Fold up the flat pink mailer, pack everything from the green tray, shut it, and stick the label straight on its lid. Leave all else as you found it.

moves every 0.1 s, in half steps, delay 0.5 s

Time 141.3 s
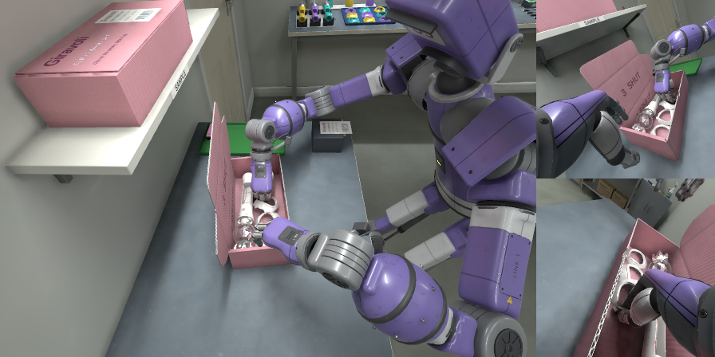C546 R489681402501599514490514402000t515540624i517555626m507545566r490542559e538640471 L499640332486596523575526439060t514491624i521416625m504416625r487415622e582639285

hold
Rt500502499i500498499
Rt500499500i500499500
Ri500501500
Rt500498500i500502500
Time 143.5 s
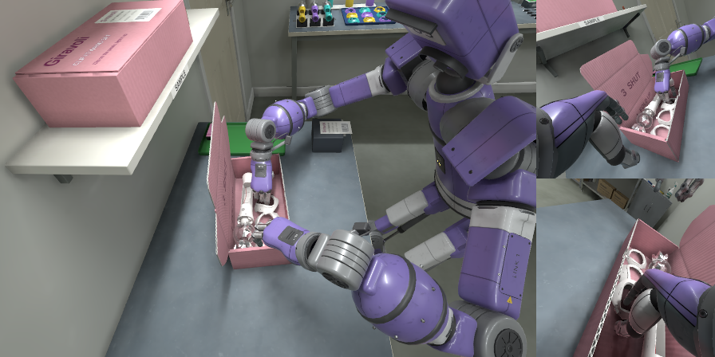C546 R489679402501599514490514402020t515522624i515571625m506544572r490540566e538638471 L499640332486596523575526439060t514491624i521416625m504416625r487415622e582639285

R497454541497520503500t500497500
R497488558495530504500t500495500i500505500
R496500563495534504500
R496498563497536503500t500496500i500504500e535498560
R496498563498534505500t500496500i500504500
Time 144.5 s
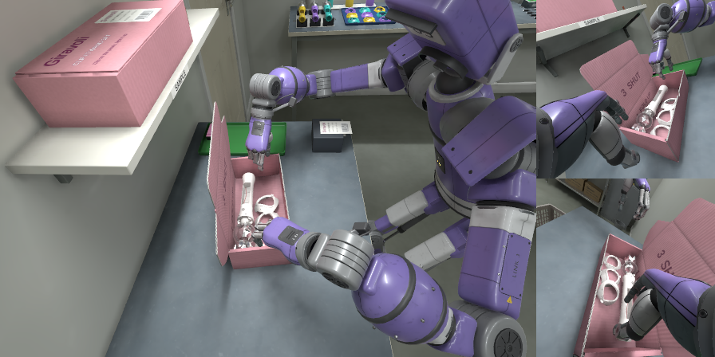C546 R488653418501599510462510408029t515516624i515578625m506543574r490540566e542629488 L499640332486596523575526439060t514491624i521416625m504416625r487415622e582639285

R498498562496534506500t500495500i500505500
R498498562496534506500t500496500
R495498561498534505500t500495500i500505500
R492498564498534505500t500496500i500504500
R489500567496536506500t500495500i500505500
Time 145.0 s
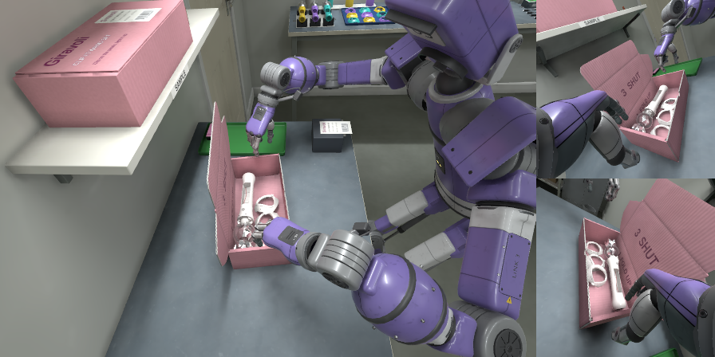C546 R487653434499600507436505423039t515510624i515584625m506543574r490540566e553628499 L499640332486596523575526439060t514491624i521416625m504416625r487415622e582639285

R477502575496538506500t500495500i500504500
R457506584496540506500t500495500i500504500
R438512585496538506500
R422518581496534506500
R416520571497528503500
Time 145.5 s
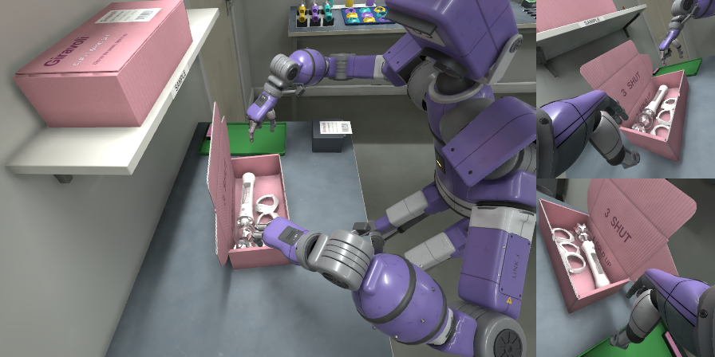C546 R485652451496600504415499447049t515503625i515591625m506543574r490540566e564625508 L499640332486596523575526439060t514491624i521416625m504416625r487415622e582639285

R414520565498526505500
R415520561498526505500e455510467
R415522561499526504500e451506462
R412520557499526504500
R411522556498526505500
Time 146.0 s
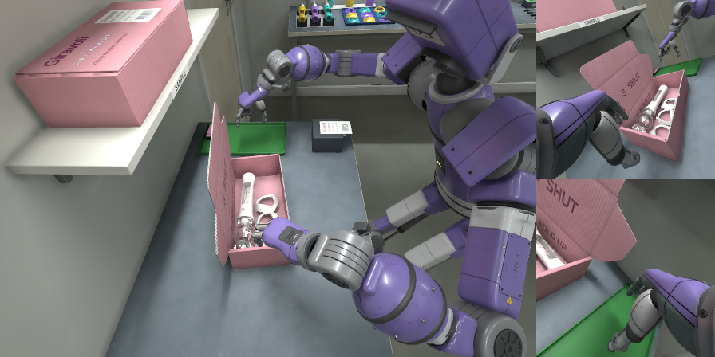C546 R471655472492600501403493478057t515498624i515596625m506543574r490540566e563626508 L499640332486596523575526439060t514491624i521416625m504416625r487415622e582639285

R431518540499520504500
R464508519501510504500
hold
hold
hold
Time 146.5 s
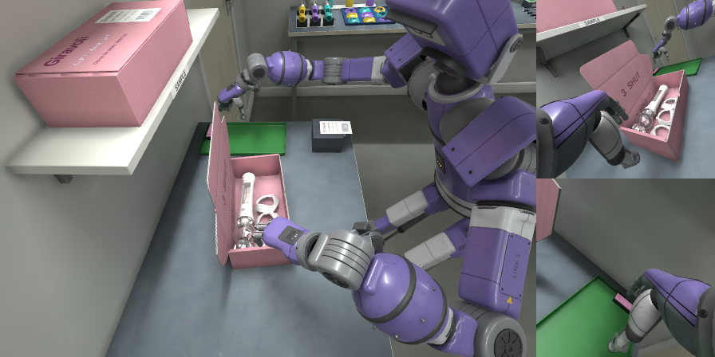C546 R449660488490599501401490501057t515498625i515596625m506543574r490540566e549628497 L499640332486596523575526439060t514491624i521416625m504416625r487415622e582639285

hold
R503514501t500497500i500503500
R505526502
R505534502t500495500i500505500
R505534502t500497500
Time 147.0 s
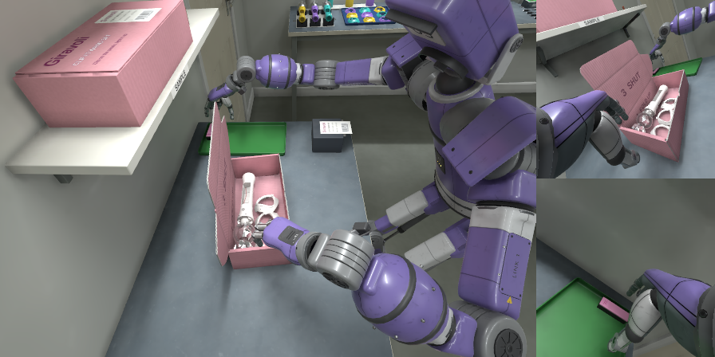C546 R442662492488599501401488508057t515498625i515596625m506543574r490540566e546627493 L499640332486596523575526439060t514491624i521416625m504416625r487415622e582639285

R503532503t500495499i500505499
R501534504t500498499i500502499
R484534503t500497499i500503499
R470534504
R471532501
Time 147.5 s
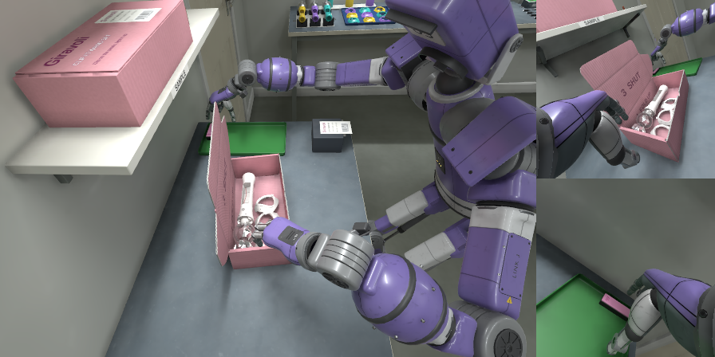C546 R443667493488599501401488508064t515493624i515600625m506543574r490540566e547630493 L499640332486596523575526439060t514491624i521416625m504416625r487415622e582639285

R487530500t500502501i500499500
R500518500
R506508500t500505501i500498501
R506502500t500504501i500499500
R504502501t500508502i500496501m500500498r500500499
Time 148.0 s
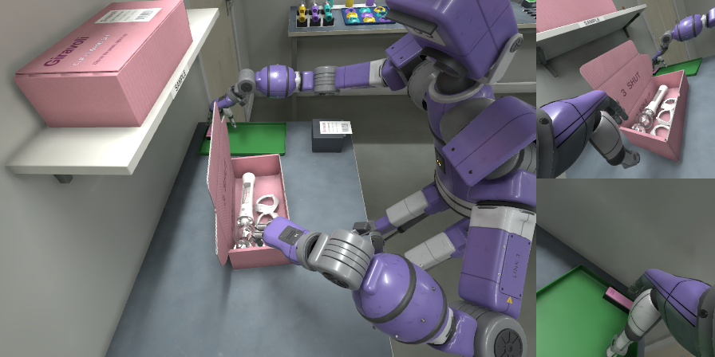C546 R439676494488599501401488508069t515489623i515603624m506543574r490540566e543631488 L499640332486596523575526439060t514491624i521416625m504416625r487415622e582639285

R503500501499502498500t500511502i500490502m500500497r500500497
Rt500507501i500494501m500500497
R499502498499500498500t500506501i500494501m500500497r500500497
Rt500501500i500499500m500500497r500500497
Rt500504500i500496501m500500497
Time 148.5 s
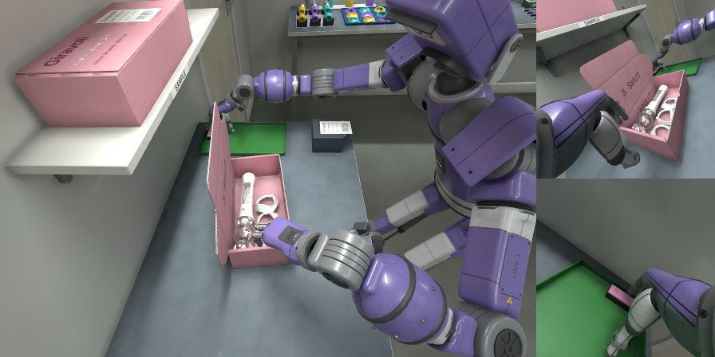C546 R439680494488599502401488508063t515493624i515599626m506543574r490540566e544632488 L499640332486596523575526439060t514491624i521416625m504416625r487415622e582639285

R501500502499500498500t500495498i500503498m500500504r500500504
R499500503t500500498i500498498
R496500501501500497500t500493499i500507499
R496500499501500497500t500504500i500498500m500501500r500501500
Rt500501499i500498499m500500501r500500501
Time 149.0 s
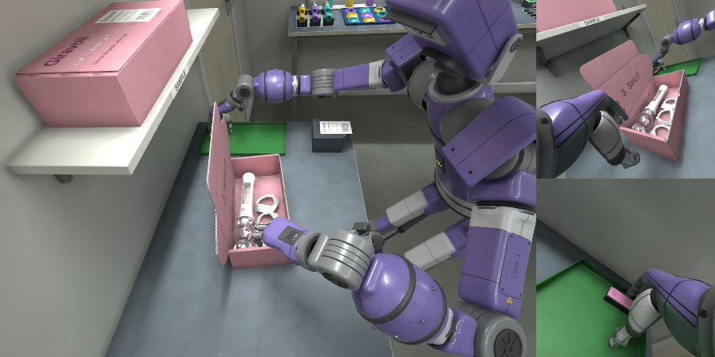C546 R440680493489599501401489508048t515504627i515591627m506543570r490540561e543632487 L499640332486596523575526439060t514491624i521416625m504416625r487415622e582639285

R497500499499500498500t500508499i500493499
R496500499499500498500t500508499i500494499
R496500499499500498500t500506500i500496500
R496500501499500498500t500504500i500495500m500500499r500500499
R498500501499500498500t500501500i500499500m500501500r500501500
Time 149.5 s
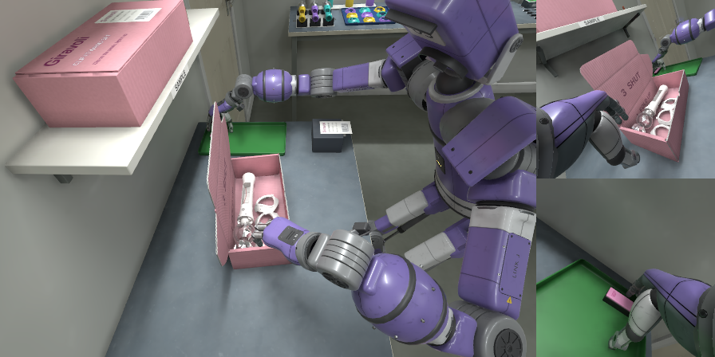C546 R439680494491600501401491508051t515502625i515592627m506544573r490541565e542631486 L499640332486596523575526439060t514491624i521416625m504416625r487415622e582639285

Rt500504500i500496500r500501500
Rt500499500i500499500r500500501
Rt500504500i500494500m500500499r500500499
Rt500501500i500498500m500499500r500499500
Rt500503500i500497500
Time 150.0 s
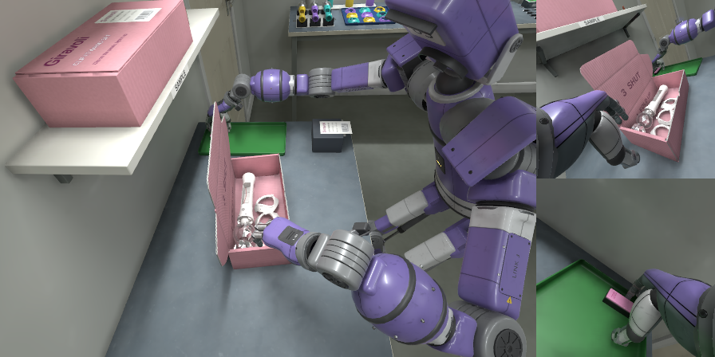C546 R438680494493600501401493508038t515511624i515583626m506543574r490540566e540629484 L499640332486596523575526439060t514491624i521416625m504416625r487415622e582639285

Rt500501500i500498500
Rt500504500i500495500
Rt500504500i500494500
Rt500504500i500494500
Rt500504500i500494500
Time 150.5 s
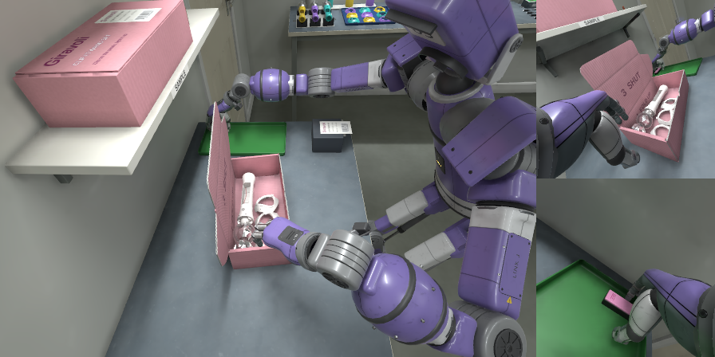C546 R438680494493600501401493508033t515514624i515579626m506544574r490540566e540629484 L499640332486596523575526439060t514491624i521416625m504416625r487415622e582639285

Rt500504500i500494500
Rt500504500i500494500
Rt500504500i500493500
Rt500504500i500493500
Rt500504500i500493500
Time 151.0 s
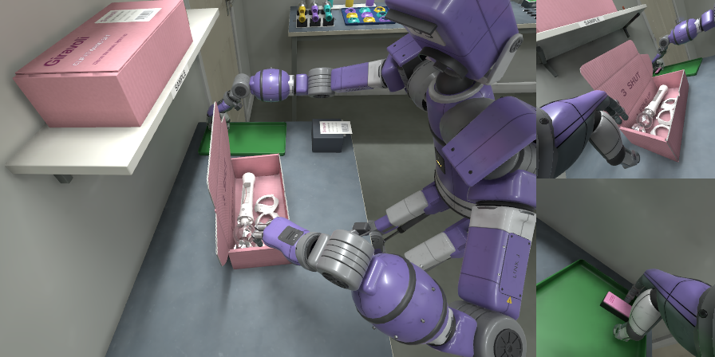C546 R438680494493600501401493508025t515518624i515573626m506543574r490540566e540629484 L499640332486596523575526439060t514491624i521416625m504416625r487415622e582639285

Rt500505500i501493500
Rt500505500i500497499
Rt500505499i501493498m500500499
Rt501510498i502488496m500500497r500500497
Rt501515496i503484494
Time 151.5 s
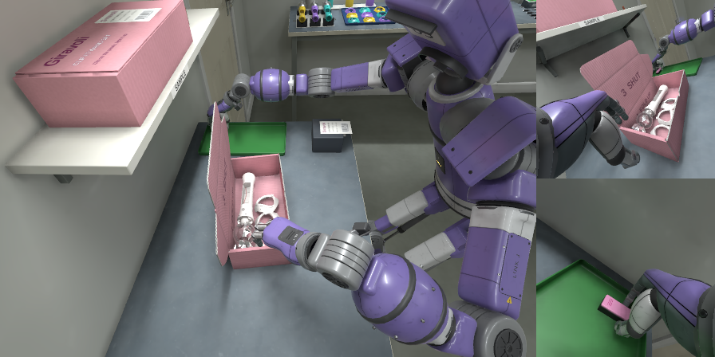C546 R438680494493600501401493508015t515524624i515564626m506543574r490540566e540629484 L499640332486596523575526439060t514491624i521416625m504416625r487415622e582639285

R500498500m500500497r500500497
R500484500t501517496i502484495m500500497r500500497
R503464501t501516496m500500497r500500497
R511436502t502516496m500500497
R520426502m500500497r500500497
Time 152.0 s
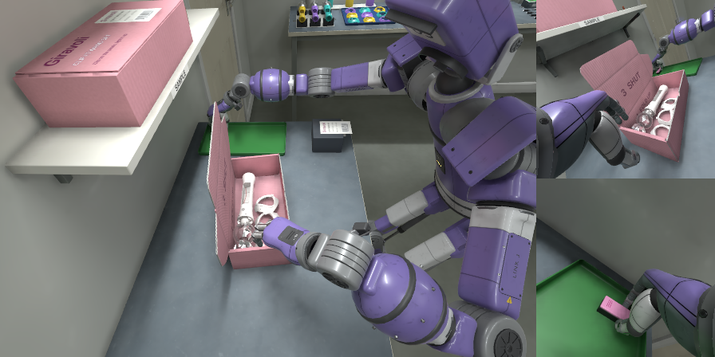C546 R438680494493600501401493508012t515525625i516560626m506543573r490540565e540629484 L499640332486596523575526439060t514491624i521416625m504416625r487415622e582639285

R517448501
Rm500500497r500501497
hold
Rm500500497
R506496500m500501498r500501499
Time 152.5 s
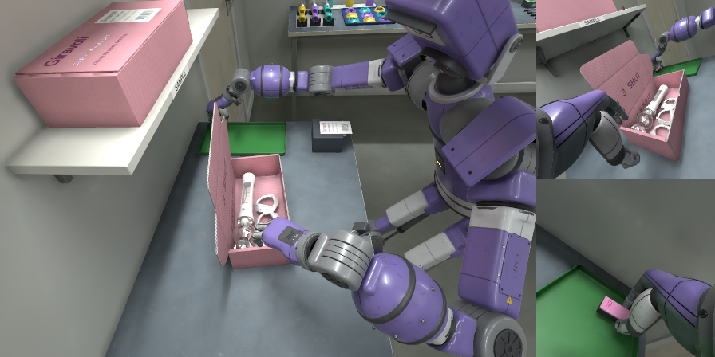C546 R440671494493600501401492508011t515525625i515560626m507543568r490540560e542627489 L499640332486596523575526439060t514491624i521416625m504416625r487415622e582639285

R549480502499496498500e544500548
R596462503501494497500
R621456503501492497500m500501499r500501499
R626454497499490498500
R623456482499490496500
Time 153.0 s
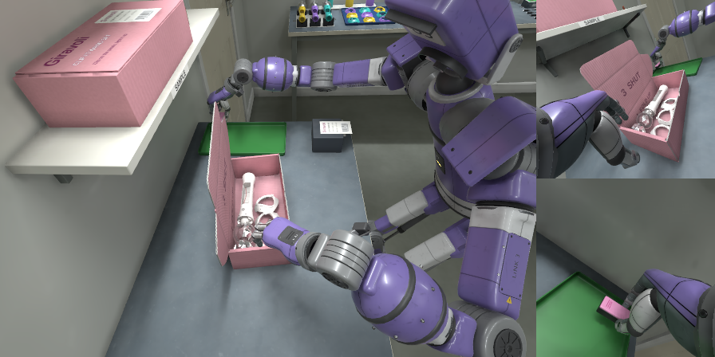C546 R441666494493600501401493508011t515525625i515560626m507544564r490541557e543627491 L499640332486596523575526439060t514491624i521416625m504416625r487415622e582639285

R610460458499490496500
R576474419499492496500
R544488388
R519498371499496496500e457532472
R511500365
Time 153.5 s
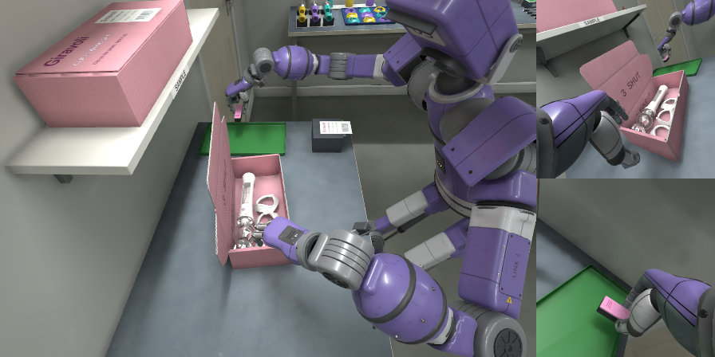C546 R467657494493600501400493502012t515525625i515560626m507545563r490542556e568622512 L499640332486596523575526439060t514491624i521416625m504416625r487415622e582639285

R508498368499496498500
R508500368
R507500367499496498500
R507502367499496498500
R510502368
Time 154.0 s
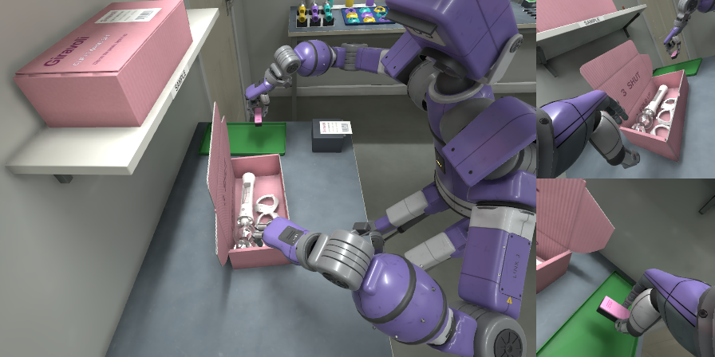C546 R481652468495600501400495497012t515525625i515560626m507545563r490543556e566624510 L499640332486596523575526439060t514491624i521416625m504416625r487415622e582639285

R508508375500496500500
R506532407e469522439
R505556439
R502570474
R502574487
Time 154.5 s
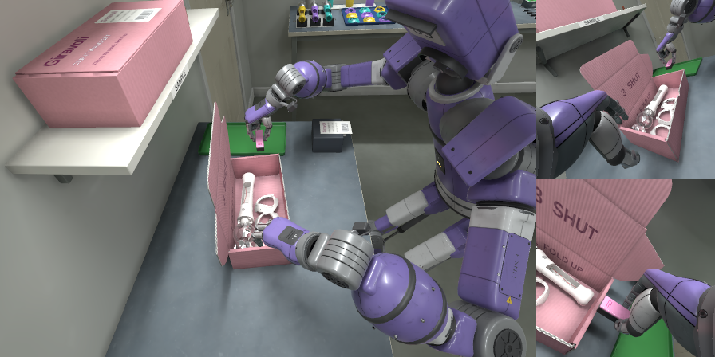C546 R483652434497600500400497495012t515525625i515560626m507545563r490543556e547635490 L499640332486596523575526439060t514491624i521416625m504416625r487415622e582639285

R500568494
R501562496
R499550498
R500542500
R500536500
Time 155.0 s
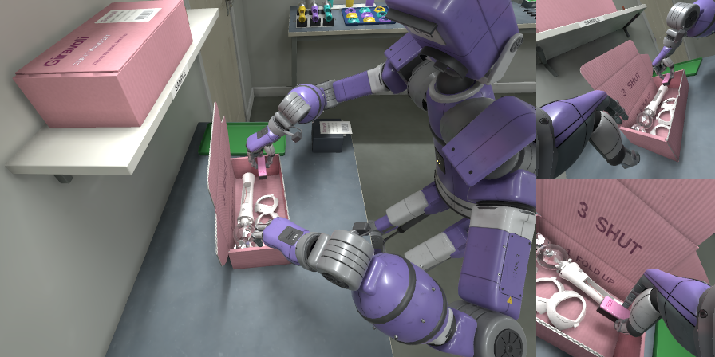C546 R484664416497600501400497493012t515525625i515560626m507545563r490543556e545642480 L499640332486596523575526439060t514491624i521416625m504416625r487415622e582639285

R501534502
R500520500
hold
hold
R501508502
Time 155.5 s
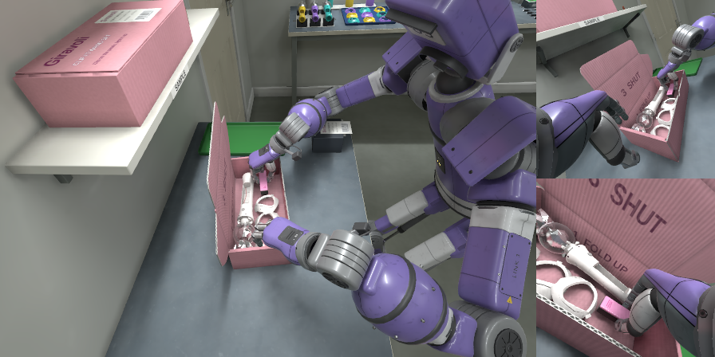C546 R484678415497600500400497493012t515525625i515560626m507545563r490543556e549647480 L499640332486596523575526439060t514491624i521416625m504416625r487415622e582639285

R500500500500500500500
hold
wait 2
R500500500
hold
hold
